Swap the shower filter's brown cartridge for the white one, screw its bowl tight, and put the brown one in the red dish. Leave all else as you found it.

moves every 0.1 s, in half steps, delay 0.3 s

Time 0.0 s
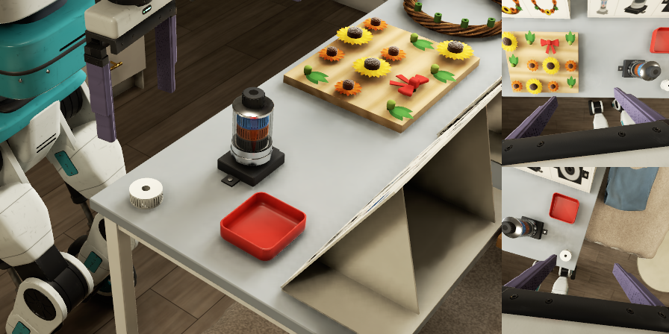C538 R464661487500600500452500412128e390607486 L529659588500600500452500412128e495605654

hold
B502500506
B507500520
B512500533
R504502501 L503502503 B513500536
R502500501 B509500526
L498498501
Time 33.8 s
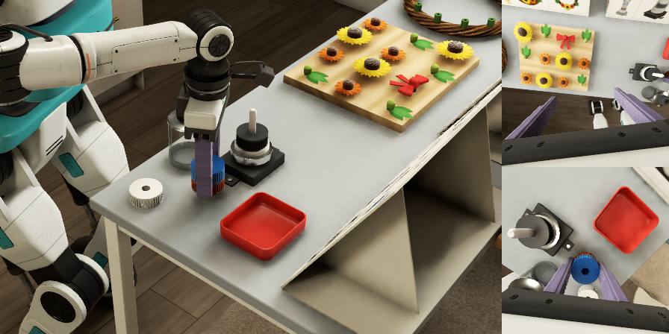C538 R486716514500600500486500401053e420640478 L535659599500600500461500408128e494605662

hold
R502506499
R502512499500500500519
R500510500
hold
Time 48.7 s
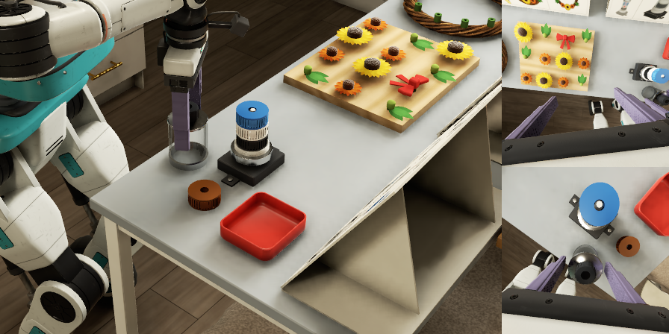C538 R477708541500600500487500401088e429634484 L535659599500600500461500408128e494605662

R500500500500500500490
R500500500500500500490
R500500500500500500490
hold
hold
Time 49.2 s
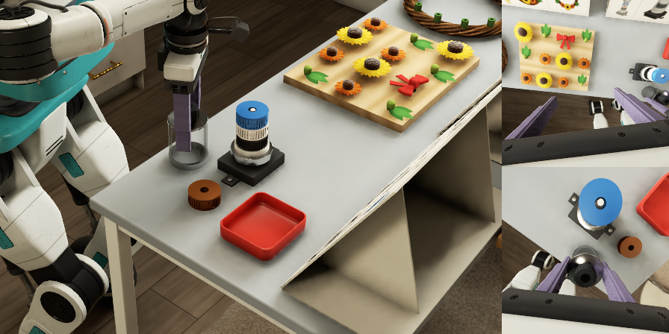C538 R477709541500600500487500401067e429634484 L535659599500600500461500408128e494605662

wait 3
R500482500500494500500
R502458499500488500500
R508430498500488500500
R514410498500488500500
R524404498500486500500e502456516
R536406495500486500500e511456524
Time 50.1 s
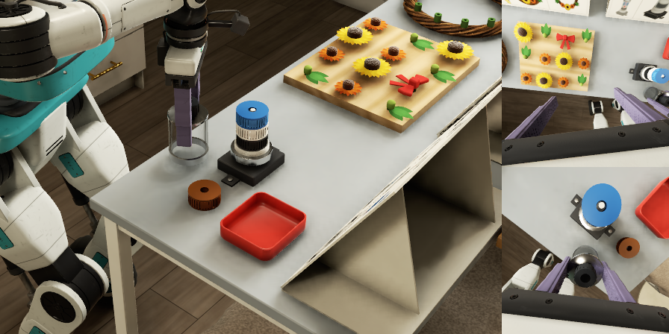C538 R477703541500600500492500400067e428631485 L535659599500600500461500408128e494605662

R552416492500486500500e521466532
R566430491500488500500e531476539
R581456486498488499500e541488545
R588480487498486499500e544498548
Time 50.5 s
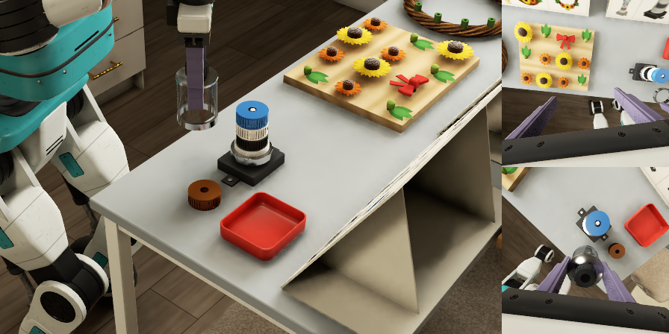C538 R484682540500600500502500400067e430622490 L535659599500600500461500408128e494605662

R568508490499486498500e534508534
R540524493499488498500
R517520495
hold
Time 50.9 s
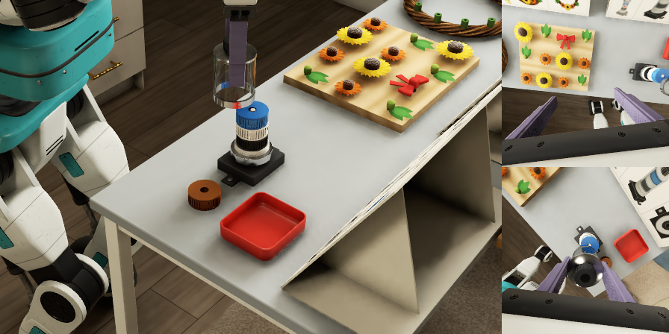C538 R501674538499600500512501401067e439621499 L535659600500600500461500408128e494605662

hold
hold
R500522500
R500546500
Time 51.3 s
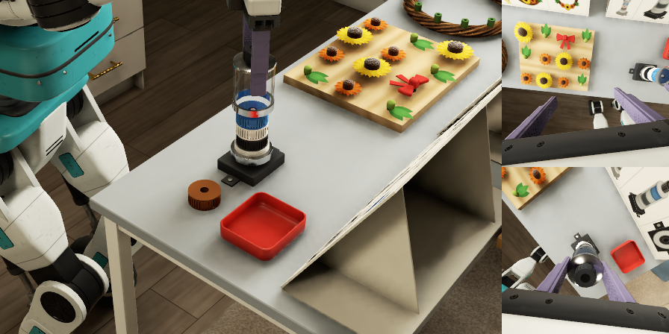C538 R504677537500600500516500401067e440623500 L535659599500600500461500408128e494605662

R500560500
R499560498
R500554500
R500542500
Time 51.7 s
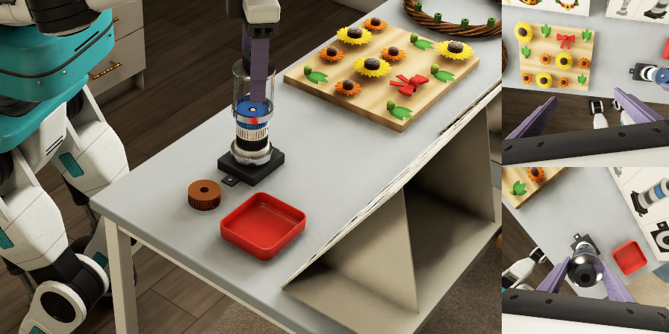C538 R504684537500600500516500401067e441627498 L535659599500600500461500408128e494605662

R500530500
R500522500
R500512500
hold
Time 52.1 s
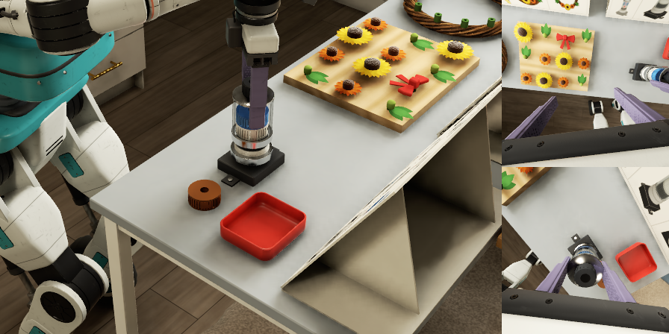C538 R504695537500600500516500401067e441631497 L535659599500600500461500408128e494605662

hold
R500504500500546500500
R498504501500592500500
R498504501500610500500e496486501
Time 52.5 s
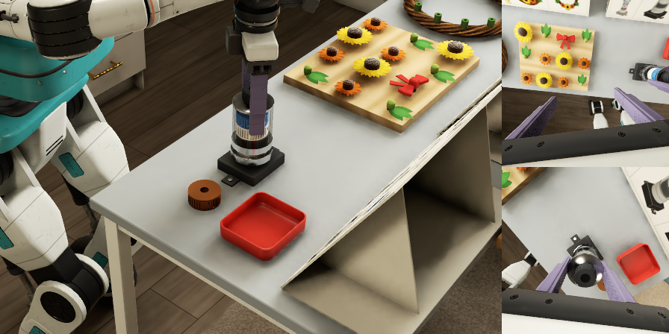C538 R504696537500600500516500401067e441632497 L535659599500600500461500408128e494605662

R498504501500612500500
R500504500500612500500
R500504500500612500500
R498504501500612500500e496486501
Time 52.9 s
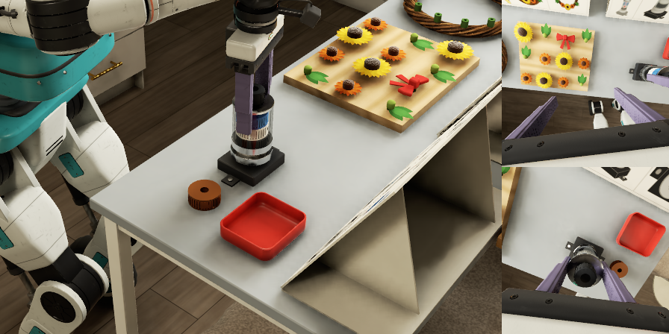C538 R504696537500600500445500417067e441629497 L535659600500600500461500408128e494605662

R498504501500612500500
R498504501500612500500
R500504500500612500500
R500504500500612500500e497484505
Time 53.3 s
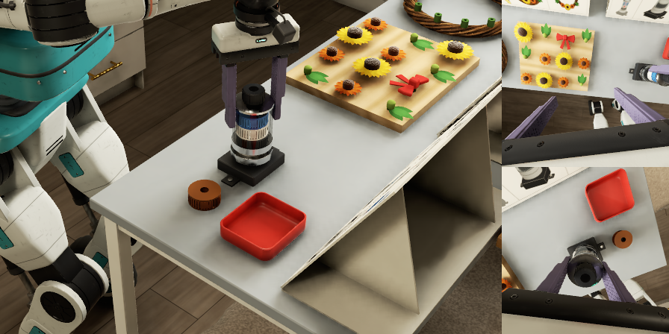C538 R504697537500600500401500485067e440627498 L535659599500600500461500408128e494605662

R500504500500612500500
R500504500500612500500
R500504500500612500500
R500504500500612500500e496480507
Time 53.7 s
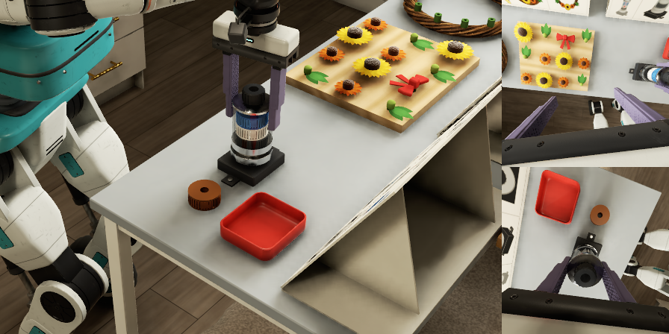C538 R504697537500600500423500564067e440624499 L535659600500600500461500408128e494605662

R500504500500612500500
R500504500500612500500
R500504500500612500500
R500504500500612500500
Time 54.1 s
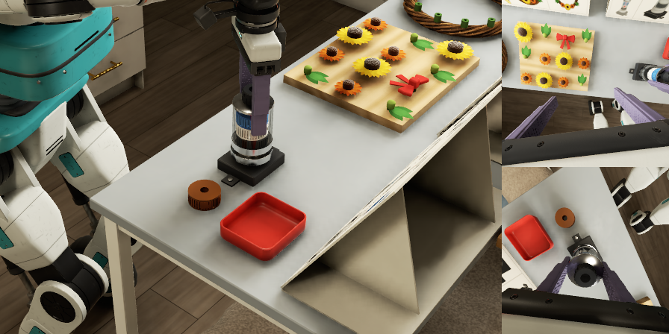C538 R504697537500600500496500600067e439620500 L535659600500600500461500408128e494605662

R500504500500612500500e497478513
R500504500500612500500
R500504500500612500500
R500504500500610500500
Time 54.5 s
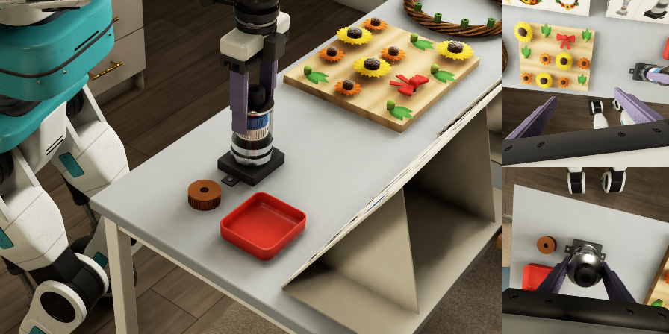C538 R504697537500600500571500570067e439616502 L535659599500600500461500408128e494605662

R500504500500610500500
R499504498500612500500e497474519
R499506498500604500510
R499506498500566500500
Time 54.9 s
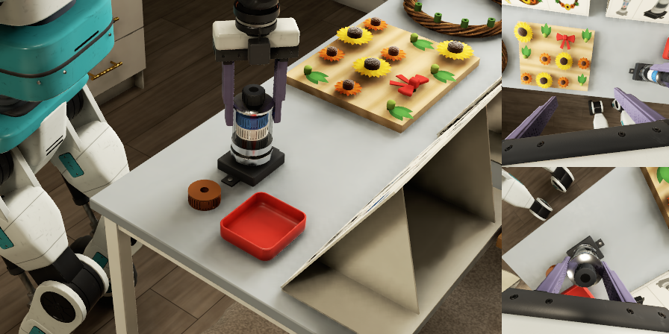C538 R504697537500600500600500495067e439612505 L535659600500600500461500408128e494605662

hold
R499506498500504500500
hold
R500500500
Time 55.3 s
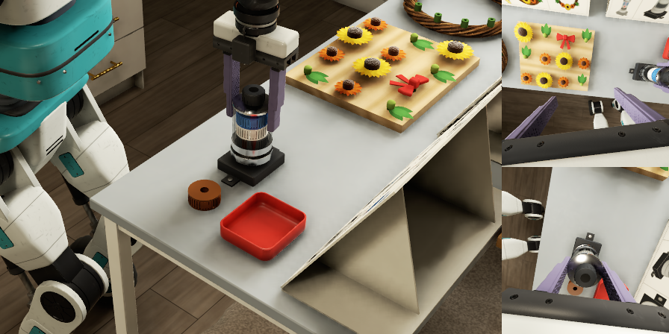C538 R504697537500600500585500447067e438608508 L535659600500600500461500408128e494605662

hold
hold
hold
R500500500500454500500
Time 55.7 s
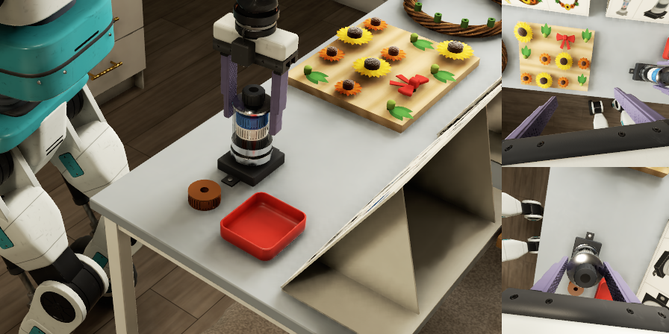C538 R504698537500600500585500447077e438609508 L535659599500600500461500408128e494605662

R501500502500408500500
R500500500500392500500
R500500500500392500500
R500500500500392500500
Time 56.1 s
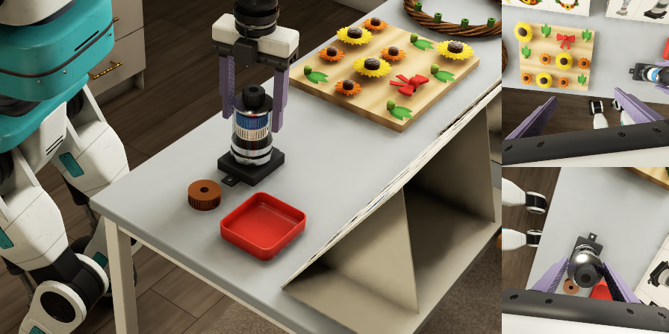C538 R504697537500600500598500478077e438611506 L535659599500600500461500408128e494605662

R500498500499392498500
R500500500499392498500e501514489
R500500500500392500500
R500500500500392500500
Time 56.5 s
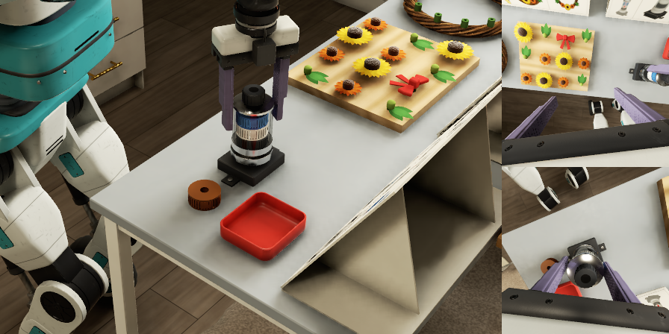C538 R504697537500600500583500556077e439616502 L535659599500600500461500408128e494605662

R502500499500392500500
R500500500500392500500
R500498500500392500500
R500500500500392500500e501510496
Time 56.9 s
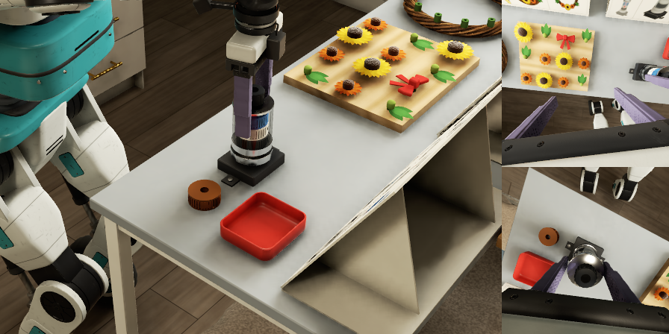C538 R504697537500600500515500599077e439620500 L535659599500600500461500408128e494604662

R500500500500392500500
R500500500500392500500
R500500500500392500500
R500500500500392500500
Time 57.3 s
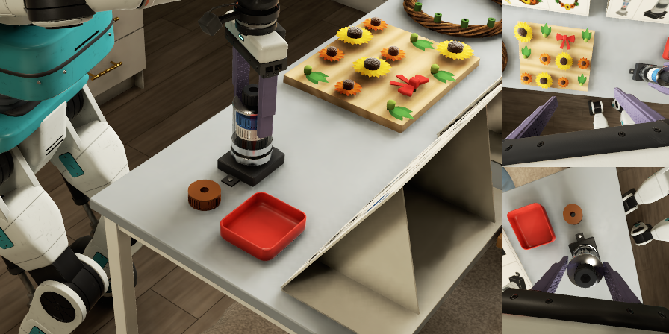C538 R504697537500600500431500572077e440623499 L535659600500600500461500408128e494605662

R500500500500392500500
R500500500500392500500e501510498
R500502500500390500500
R500500500500390500500
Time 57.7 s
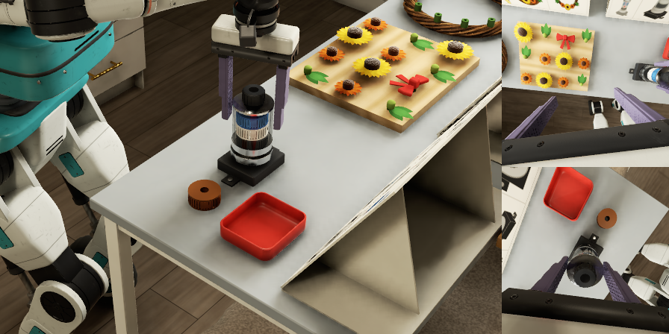C538 R504697537500600500400500509077e440627497 L535659599500600500461500408128e494605662

R500500500500400500500
R500500500500438500500
R500500500500478500500
hold
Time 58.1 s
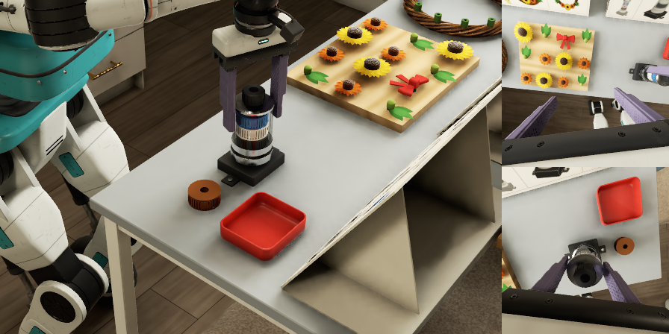C538 R504697537500600500424500435077e440629497 L535659599500600500461500408128e494605662

R500500500500500500460
R500500500500500500460
R500500500500500500460
R500500500500502500460
R499500498498502501490
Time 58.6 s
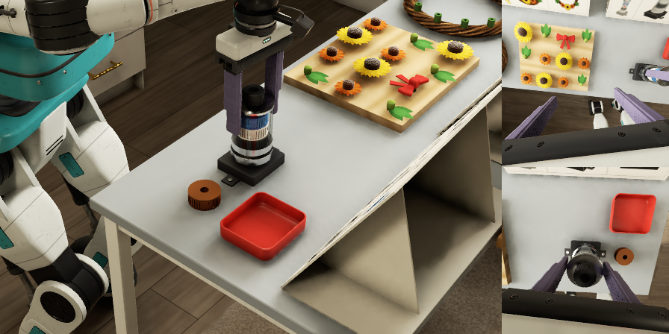C538 R504697537500600500431500427077e441630496 L535659599500600500461500408128e494605662

R500500500498500501490
R500500500500508500490
R498500501500546500500
R498500499500588500500e499484504
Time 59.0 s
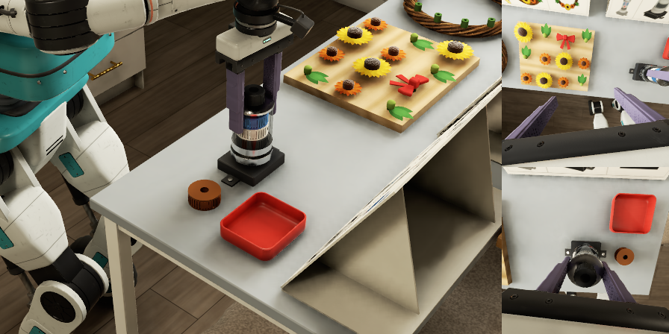C538 R504697537500600500431500428067e441630497 L535659599500600500461500408128e494605662

R498500501501606502500
R500500500501610502500
R500500500500610500500
R498500501500612500500e497482505
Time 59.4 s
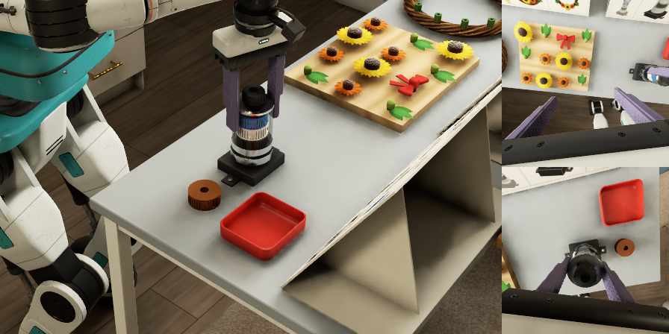C538 R504697537501600500407501464067e440628497 L535659599500600500461500408128e494605662

R498500501501612502500
R498500501501610502500
R498500501500610500500
R498500501500610500500e498482507
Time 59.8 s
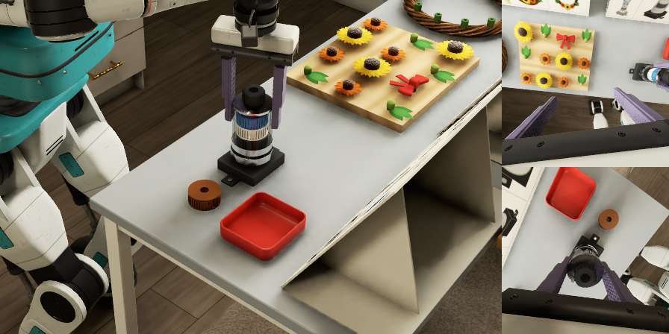C538 R504697537501600500411501546067e440624498 L535659599500600500461500408128e494605662

R500500500502610499500
R500500500502612499500
R500500500502612499500e496480509
R500500500502610499500
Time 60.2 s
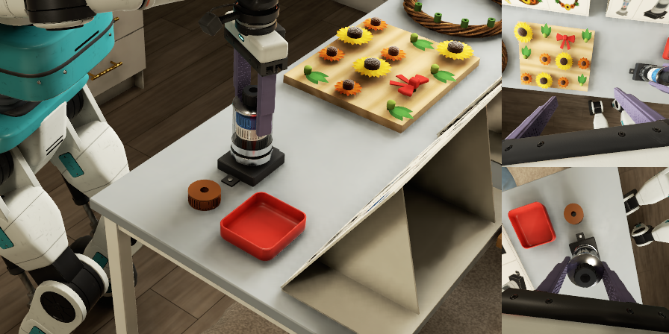C538 R504697537500600500474501596067e440621500 L535659599500600500461500408128e494604662

R500500500502610499500
R500500500502612499500
R500500500502612499500
R500500500500610500500
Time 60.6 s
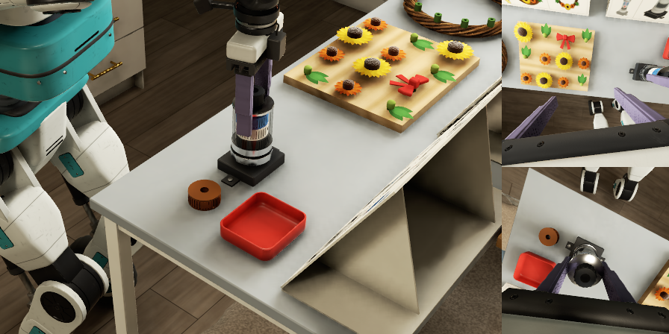C538 R504697537500600499554501584067e439617502 L535659600500600500461500408128e494605662

R500500500499610498500e496474516
R500500500499610498500
R500500500499610498500
R500500500499602498510
